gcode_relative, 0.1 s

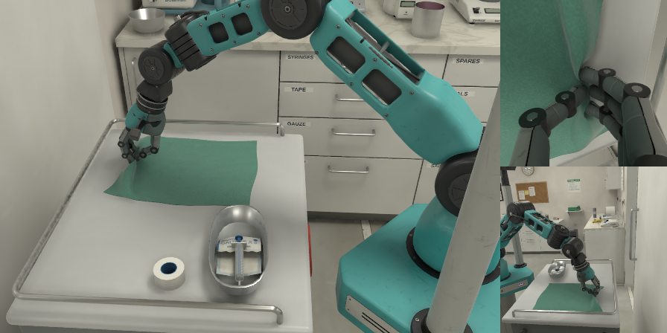R 609 285 945, 25 25 -94, 67 65 35, 0, tips 0 -4 120, 19 4 121, 0 11 123, -19 5 121. Camera -222 696 1533, 62 -54 -57, -66 -75 0

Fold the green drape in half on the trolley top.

G91 G1 X-2.4 Y-1.7 Z2.5 A2.9 B-2.9 C-0.1 S0.0
